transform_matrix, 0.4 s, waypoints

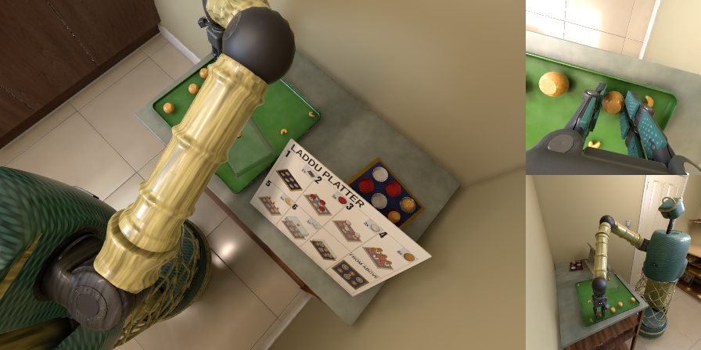R 823 -58 34, 1 0 -100, 93 -37 1, 33. Base. Camera 225 -447 930, 27 8 -96, 42 -91 4
matrix: 0.374 0.927 0.008 0.823 0.927 -0.374 0.004 -0.058 0.006 0.006 -1.000 0.034; gripper: 0.033
base: 0.000 0.000 0.000

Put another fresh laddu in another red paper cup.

matrix: 0.374 0.927 0.008 0.823 0.927 -0.374 0.004 -0.058 0.006 0.006 -1.000 0.043; gripper: 0.028
